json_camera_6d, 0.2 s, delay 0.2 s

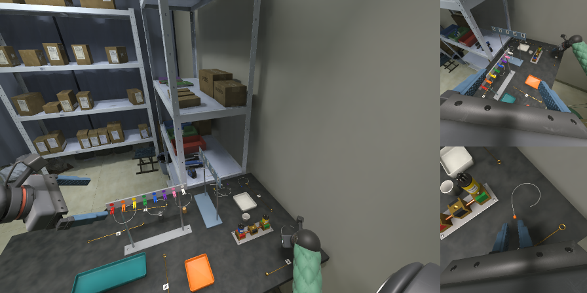R 314 437 864, 1 43 90, 100 1 -1, 19. L -319 128 466, 45 18 88, 67 59 -46, 110. Camera 860, 0 -88 -48
{"right": {"position": [0.314, 0.437, 0.864], "rotation": [0.009, -0.901, 0.433, 1.000, 0.006, -0.009], "gripper": 0.019}, "left": {"position": [-0.319, 0.128, 0.466], "rotation": [0.595, -0.791, -0.145, 0.667, 0.586, -0.461], "gripper": 0.110}}

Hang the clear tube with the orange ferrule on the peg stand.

{"right": {"position": [0.316, 0.449, 0.895], "rotation": [0.007, -0.905, 0.426, 1.000, 0.009, 0.003], "gripper": 0.019}, "left": {"position": [-0.319, 0.128, 0.466], "rotation": [0.594, -0.791, -0.145, 0.667, 0.586, -0.461], "gripper": 0.110}}
